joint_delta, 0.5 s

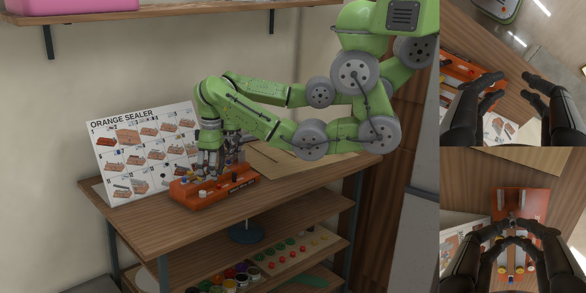R joints -33 38 35 26 137 123 -8, 570 123 116, 0 0 -100, -100 2 0, 8, tips 18 -11 146, 18 13 146, -18 6 146, -18 -5 146. L joints 25 -27 89 55 108 161 19, 426 358 162, 0 0 -100, -42 91 0, 28, tips 18 22 147, 18 -22 146, -18 -22 147, -18 22 147. Torso joints 716. Base. Camera -373 1157 716, 64 -67 -38, -73 -69 -1

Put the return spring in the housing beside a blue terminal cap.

R505494501503502497497492t500509496i500488495m500489495r500512495 L500500500500500500500501t500501500i500500500m500500500r500500500 B500500500
